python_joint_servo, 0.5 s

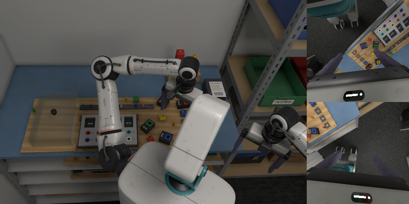R joints 142 44 -104 112 -47 98 -113, 329 -175 1164, 0 0 -100, 0 -100 0, 128. L joints 131 39 -91 107 129 -103 73, 342 147 1173, 0 0 -100, 0 100 0, 128. Torso joints 358. Base. Camera -272 -56 2030, 56 29 -78, 53 -84 7
right.servo_j([2.479, 0.762, -1.810, 1.957, -0.824, 1.710, -1.972])
right.gripper.move(0.128)
left.servo_j([2.295, 0.674, -1.591, 1.866, 2.250, -1.803, 1.268])
left.gripper.move(0.128)
torso.move(0.358)
base.move(0.000, 0.000, 0.000)

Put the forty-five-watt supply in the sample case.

right.servo_j([2.480, 0.762, -1.809, 1.959, -0.823, 1.710, -1.971])
left.servo_j([2.296, 0.676, -1.590, 1.867, 2.252, -1.805, 1.268])
base.move(0.056, 0.008, 0.273)
